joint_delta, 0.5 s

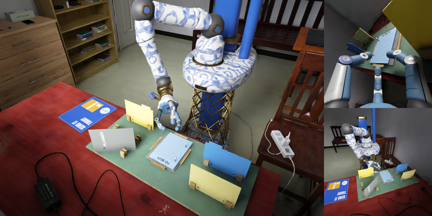R joints 42 67 13 130 113 72 -31, 494 27 812, 78 59 -21, -5 -28 -96, 42, tips 0 -24 146, 26 16 146, -27 15 146. Torso joints 522. Base. Camera 1037 323 1377, -67 -42 -61, -52 86 -2

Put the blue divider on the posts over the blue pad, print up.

R358359516509584394319492t500499500i495496500m505497500
